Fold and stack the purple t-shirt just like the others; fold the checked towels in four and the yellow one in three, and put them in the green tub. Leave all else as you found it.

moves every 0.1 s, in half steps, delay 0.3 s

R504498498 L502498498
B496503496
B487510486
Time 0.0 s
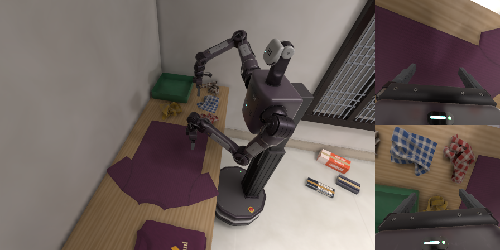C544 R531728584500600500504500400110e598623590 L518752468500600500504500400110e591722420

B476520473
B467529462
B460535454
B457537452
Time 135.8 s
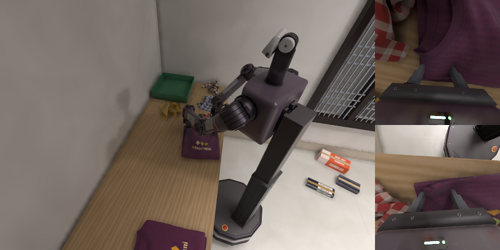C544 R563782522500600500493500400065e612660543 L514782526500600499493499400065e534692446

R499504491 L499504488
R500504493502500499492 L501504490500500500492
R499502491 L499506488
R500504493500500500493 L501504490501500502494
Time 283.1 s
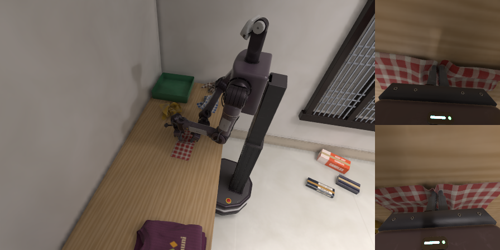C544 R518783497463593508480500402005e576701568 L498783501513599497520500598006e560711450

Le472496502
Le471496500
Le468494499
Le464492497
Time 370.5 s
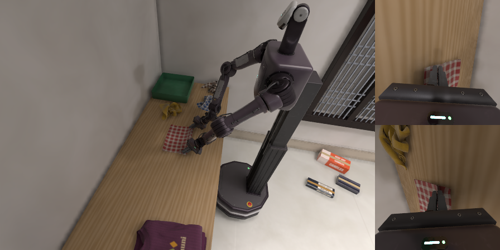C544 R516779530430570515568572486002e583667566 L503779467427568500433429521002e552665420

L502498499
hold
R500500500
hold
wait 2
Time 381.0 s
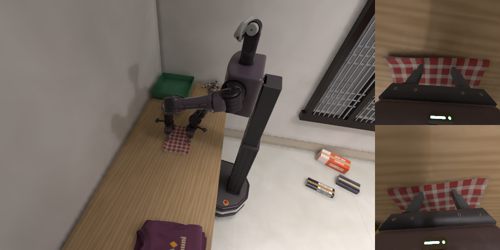C544 R513780500480598504479500402071e588710559 L477781507500600500521500598070e491661454

L502500499
R500498500500500500497
hold
hold
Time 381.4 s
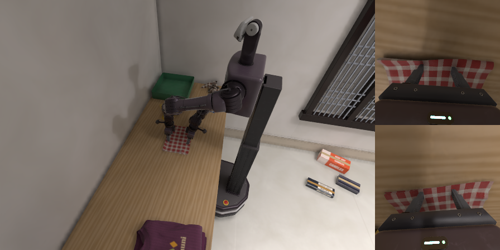C544 R513783500480598504479500402071e588710559 L477783507500600500521500598070e491662455

hold
hold
hold
R503502501 L502500499
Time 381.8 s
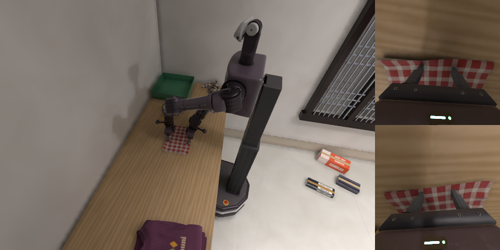C544 R513782500480598504479500402068e588710559 L477783507500600500521500598070e491662455

R502504499 L502502499
R500506500500500500503
R500506500 L503504501
R501506502500500500494 L503506501500500500492
hold
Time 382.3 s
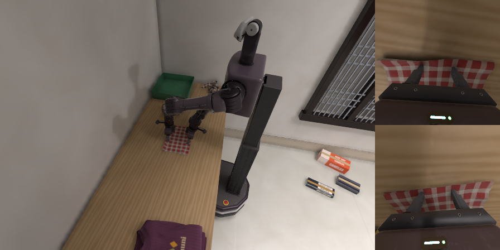C544 R513783500480598504479500402068e588710558 L477784507500600500521500598070e492662455

R501506502 L502506499500500500492
hold
R503506501500500500497
L503504498500500500497
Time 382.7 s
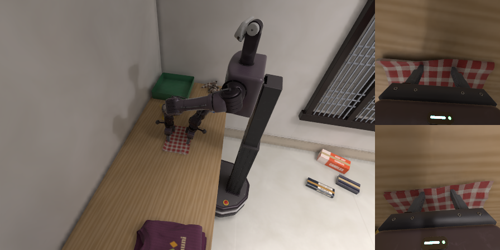C544 R513783500480598504479500402062e587710558 L477784507500600500521500598070e492662455

hold
hold
R503506501500498500493 L502506496500500500493
hold
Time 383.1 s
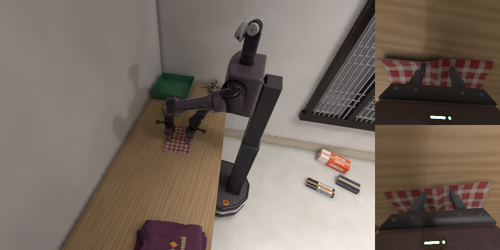C544 R513783500480598504479500402060e587710558 L477784507500600500521500598060e492662455

R503506501500500500500
L502504499
R503506501500500500490 L502504499499500498490
hold
L502506496
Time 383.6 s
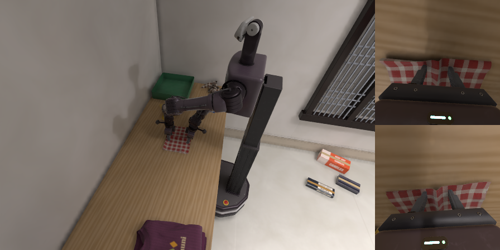C544 R513783500480598504479500402053e587710558 L477784507500600500521500598054e492662455

hold
R503506501500500500491 L502504496500500500491
hold
R504508500 L501506497
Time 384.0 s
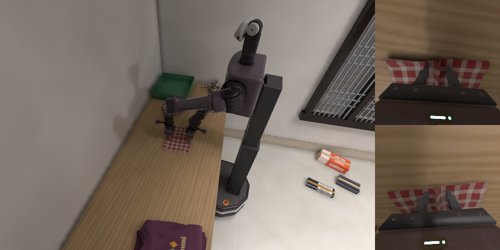C544 R513783500479598504479500402044e587710558 L477784507500600500521500598044e492663455

R504506500
R504506500500500500490 L501504497500500500490
hold
L501506497
hold
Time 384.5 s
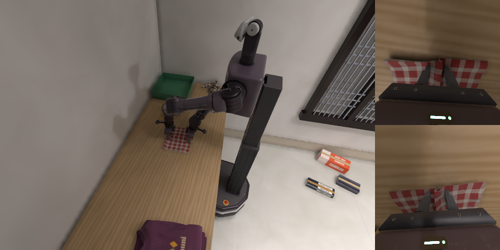C544 R513783500479598504479500402029e587710559 L477784507500600500521500598030e492662455

R506508501502500499492 L501506497500500500492
L501504497
hold
R504506500499498498500
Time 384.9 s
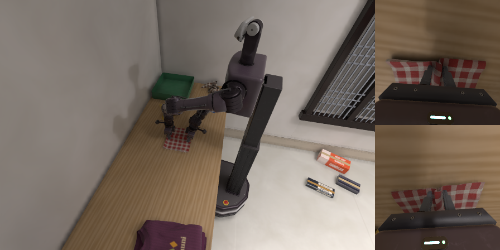C544 R513783500479598505479500402019e587710559 L476784507501600500521500598019e492663455

R504508500499498498490 L501506497498498501491
R504508500500500500500
L501504497
hold
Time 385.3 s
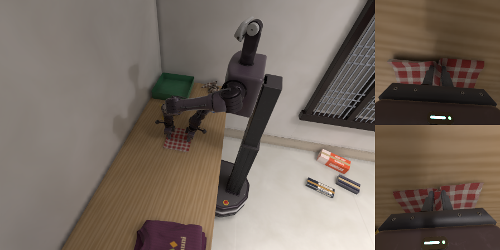C544 R513783500480598504480500402011e587710558 L476784507500600500521500598009e492663456

R504508500500500500494 L501504497500500500495
R506508501500500500494 L501506497501500502495
hold
L500504496500500500500
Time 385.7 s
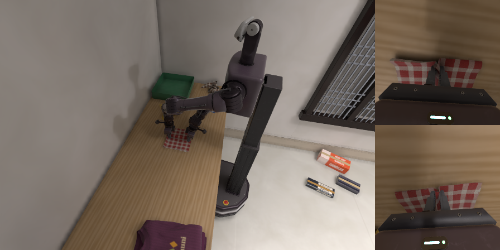C544 R513783500479598504479500402005e587710559 L476784507501600500521500598005e492663456

R506508501
R506508501501498497490
hold
hold
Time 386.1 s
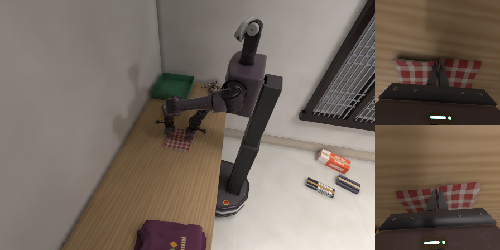C544 R513783500479598504479499402005e587710559 L476784507500600500521500598005e492663455

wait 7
R503500501 L502494499
R499492503 L503482501
R498482501 L501474502500498500500
R502472499 L503470501
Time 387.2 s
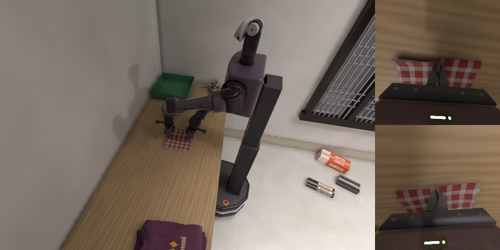C544 R513783500480598504480500402004e588710559 L477783507500600500521500598005e492662455

R502464499 L502464499
R501460502 L501458497
R500456500 L500454500
R498454501 L498454501
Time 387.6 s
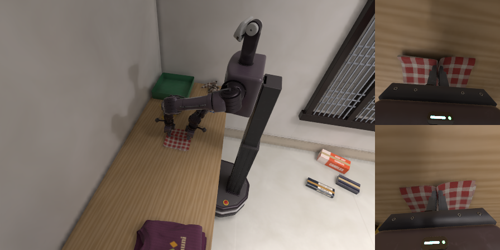C544 R512777500480598504480500402004e589710558 L476777507500600500520500598005e490658453

R498450501 L497452499
R495448503503498501500 L494446501500498500500
R488442507503494501500 L487440501502494499500
R483440511504490500500 L481440500504492500500
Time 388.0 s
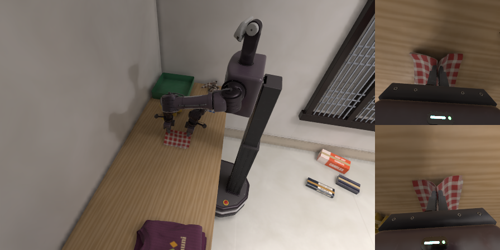C544 R512767500480598504480500402004e592711556 L476767508500600500520500598005e488652449

R481448514506488499500 L477448500504488500500
R478458518506488499500 L477458500504486500500
R479468520507484500500 L479468501506484499500e497482488
R482474523507480500500 L482474497507480500500
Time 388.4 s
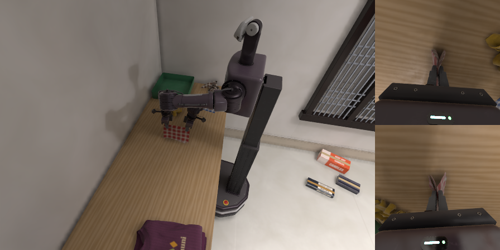C544 R508755503480598506487503401004e592712551 L471754508500600503514497599005e486645445

R484478527509476499500 L484478493510476501500
R485480528510474501500 L484480493510474501500
R481482531511470503500 L486484492510470501500
R481486533513468501500 L487486494513468501500
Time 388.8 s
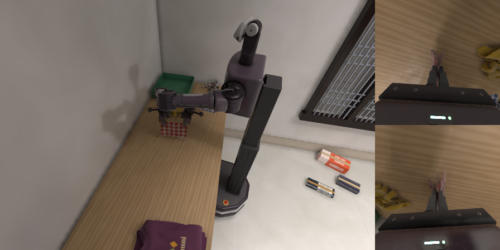C544 R503749508480598508502508400004e590712548 L467748507500600509499491600005e485642439

R477486535514468503500 L488486496514468503500
R476486536512466504500 L487486494512466504500
R474486538512466504500 L488486496512466504500
R472486539513466506500 L490486499513466506500
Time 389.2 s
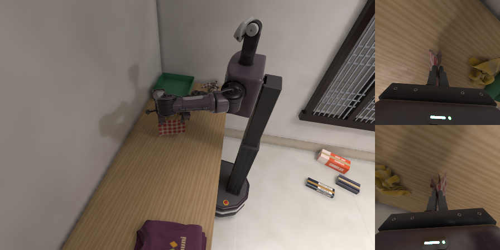C544 R498745515476596512525518405004e588712549 L463745506496598517475482595005e486643430

R471486540513468506500 L487484501513468506500
R466484540511470507500 L486484504511470507500
R462482538513472509500 L484482508513472509500
R460482542513472509500 L481482512513472509500
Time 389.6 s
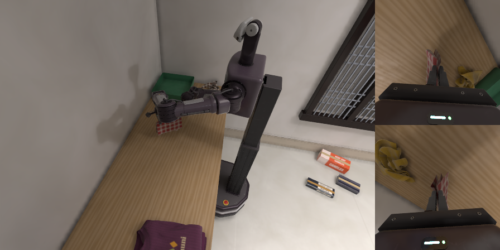C544 R492742524469594514547528416004e585711553 L460742505487596525453472584005e487644423

R457484544511474510500e468478539 L477482517511472510500
R452482547511474510500 L476482522509474511500
R447482552511474510500 L473482529509474511500
R446482553511474510500 L470484531510474512500
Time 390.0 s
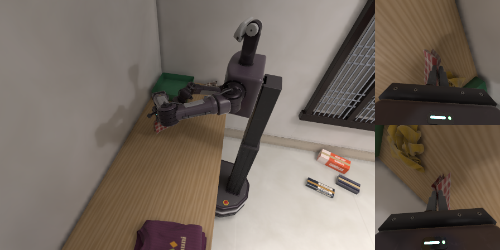C544 R482739532460590515561539431004e580708560 L455738507474592529438461568005e488646420

R443482557512474511500 L469482534511474514500
R442482558513474513500 L468480536511474514500e495502541
R437480558511476514500 L466480543508474514500e493504549
R435480562510476515500 L462482545508474516500e496510557
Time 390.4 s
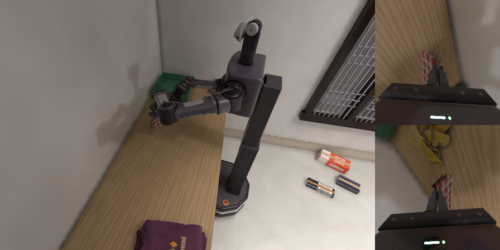C544 R469735544450586513570549449004e572701573 L448735514460587529430451552005e487647424

R432482564510476515500 L461484548508474516500
R429480563510476515500 L460482549508474516500
R425480566509478518500 L457480553506474517500
R425482566509478518500 L457480555506476517500
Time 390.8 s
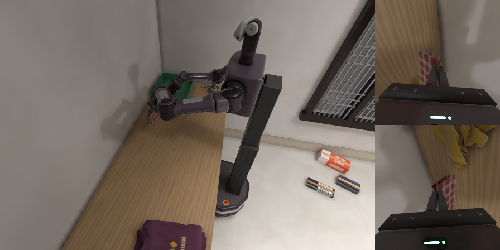C544 R454732558439579510573560467004e568690586 L439731524445580525428440534005e486649435

R433482559508480516500 L461482551506478517500
R444484549507484515500 L465486543505482516500
R461488532505490511500 L476488529502488511500
R477492517501494506500 L486490516501492506500
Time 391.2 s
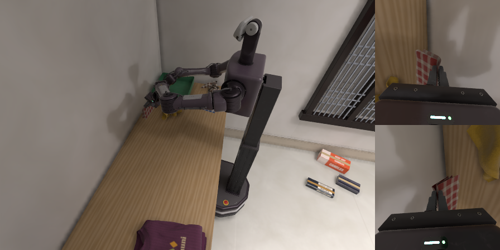C544 R437728573429570504569570483004e563682591 L429728537432571517431430517005e488652452

R492494505 L498494504
R499496498501498502500
R502498496 L502498496
hold
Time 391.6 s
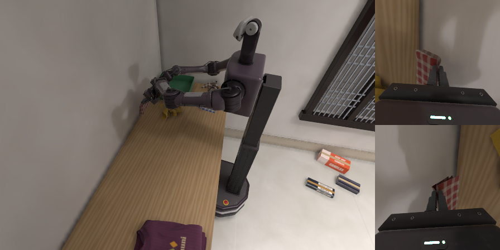C544 R431727578425567501566574488004e560680591 L425726542427567513434426512005e490653459

hold
hold
R502498496
R503498493
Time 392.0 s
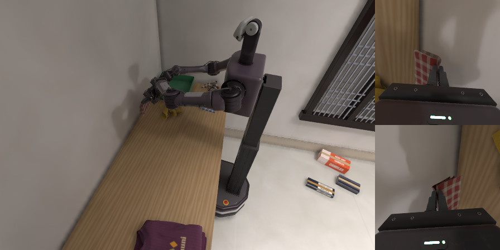C544 R431727578425566501566574489004e560680591 L425726542427567513434426512005e490653459

hold
hold
hold
hold
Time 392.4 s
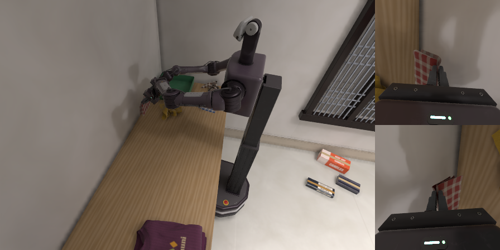C544 R431727578425566501566574488004e560680591 L425726542427567513434426512005e490653459

hold
B500499499
B502493497
B504483494
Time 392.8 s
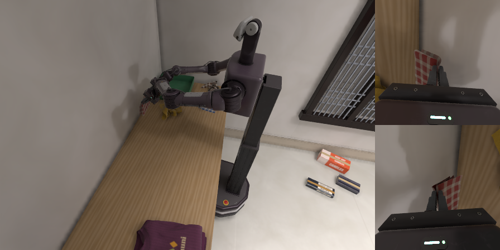C544 R431727578425566501566574488004e560680591 L425726542427567513434426512005e490653459

B506473490
B508465486
B510458483
B512452481
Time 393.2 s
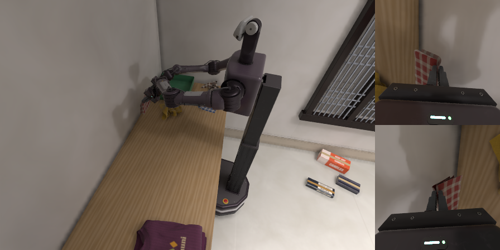C544 R433726586425566502566574488004e563680598 L426726550428567515434426513005e491653468

B512447480
B513444479
B513443478
B513443477
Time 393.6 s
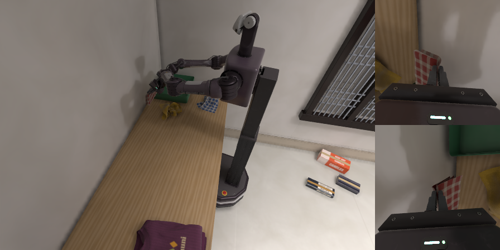C544 R442727618425566506565574484004e572680621 L433726582429567519435426517005e493653495

B512445478
B512448480
B511453482
B509460484
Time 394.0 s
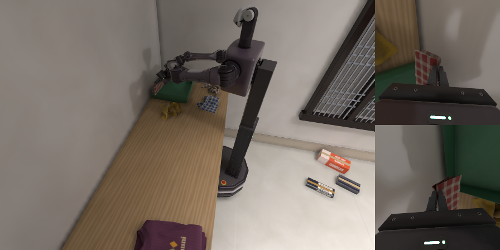C544 R456727654426566511563574479004e585680649 L444726619430567524436426521005e497653528

B507468487
L500496492501500501500 B506476490
L500496492 B504485494
B502494498
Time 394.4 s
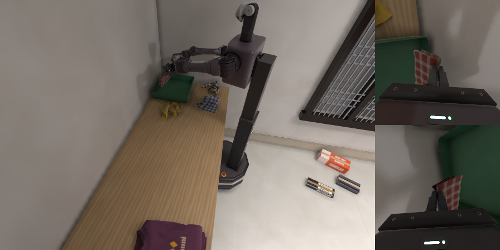C544 R467727680427566515562574476004e596680668 L454726646431567527437426525005e502653551

hold
hold
hold
hold
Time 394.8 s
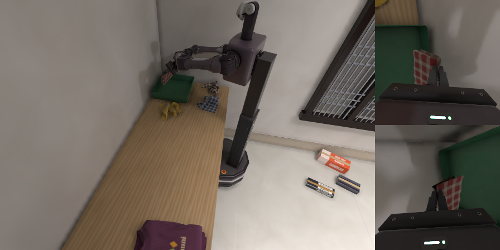C544 R469727685427566516562574475004e598680672 L456726651431567528438426525005e503653556

hold
R501498499 L501498499
R500500494 L500502494
R500512494e492514497 L499514493e503518503
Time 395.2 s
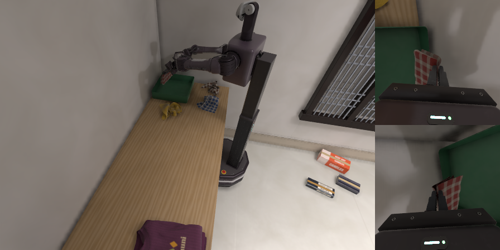C544 R469727685427566516562574475004e598680672 L456726651431567528438426525005e503653557

R501530496e492532497 L500530494e503534506
R501542496e492542497 L501542496e504544507
R501548499e492544494 L501548499e506548506
R501546499e492540494 L501546499e506548506
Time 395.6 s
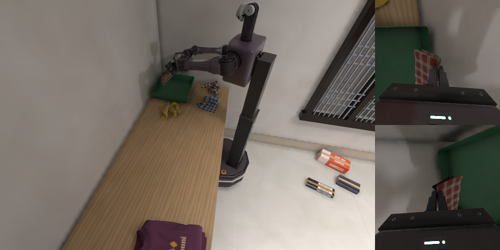C544 R469731685427566516562574475004e598684672 L456730650431567528438426525005e503657557

R502536496e492536497 L503536497e503540506
R502532496e492536497 L502532496e503538506
R503534497e492538497 L502534496e503540506
R503532497e493536498 L502532496e501540504
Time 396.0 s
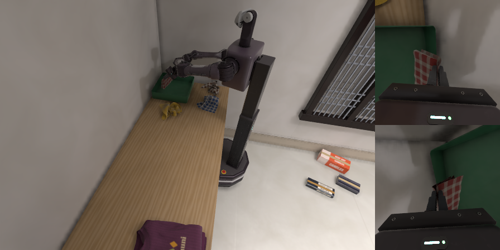C544 R469741685427566516562574475004e598693671 L456740651431567528438426525005e503666557

R501518499e492530500 L501520499e500532503
R500504497
L502496496
hold
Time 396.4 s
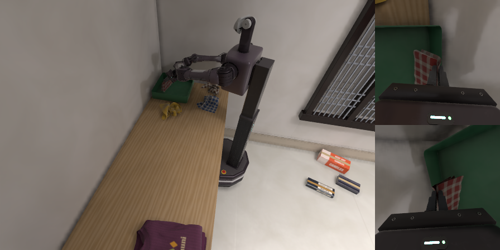C544 R469748685427566516562574475004e598701672 L456747651431567528438426525005e503674557

hold
hold
hold
hold
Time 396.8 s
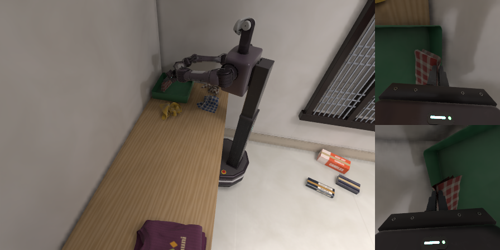C544 R469748685427566516562574475004e598701672 L456747650431567528438426525005e503674557

hold
hold
hold
hold
